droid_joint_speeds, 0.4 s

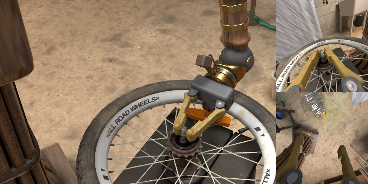R joints 141 0 0 102 0 -38 0, 475 -239 823, 0 0 -100, 0 -100 0, 100. L joints 79 66 20 79 45 -78 11, 322 379 640, 41 -89 -17, -91 -42 0, 13. Torso joints 254. Camera 826 40 1318, -66 32 -69, 48 87 -6

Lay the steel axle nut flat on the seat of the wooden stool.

[0.00, 0.00, 0.00, 0.00, 0.00, 0.00, 0.00, 0.00, 0.32, 0.15, -0.13, 0.19, -0.15, 0.12, 0.09, 1.00, 0.000]
